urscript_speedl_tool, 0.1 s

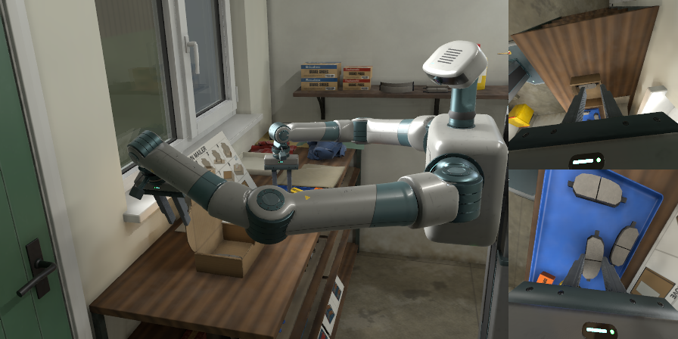R 69 774 1793, 0 100 0, -99 0 12, 40. L -236 576 1215, 14 91 40, -94 0 33, 35. Base. Camera 821, -2 34 94, 100 6 0

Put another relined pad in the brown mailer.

speedl(in_tool([0.087, 0.047, -0.085, -0.02, 0.00, -0.78]), a=5) # right
rq_move(195) # right
speedl(in_tool([0.000, 0.000, 0.000, 0.00, 0.00, 0.00]), a=5) # left
rq_move(186) # left
set_base([0.000, 0.000, 0.00])
